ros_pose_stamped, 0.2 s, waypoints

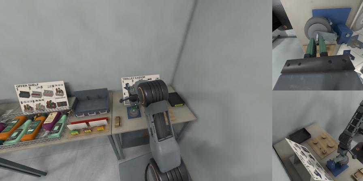R 534 6 959, 0 0 -100, 100 2 0, 12. Base. Camera 22 141 1582, 74 -23 -63, -30 -96 0
pose: {position: {x: 0.5338, y: 0.0057, z: 0.9590}, orientation: {x: 0.698, y: 0.716, z: -0.002, w: 0.001}}
gripper: {position: 0.0122}
base: {forward: 0.0000, left: 0.0000, turn_left: 0.000}

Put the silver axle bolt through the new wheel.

pose: {position: {x: 0.5338, y: 0.0058, z: 0.9574}, orientation: {x: 0.698, y: 0.716, z: -0.002, w: 0.001}}
gripper: {position: 0.0083}
base: {forward: 0.0001, left: 0.0000, turn_left: 0.000}
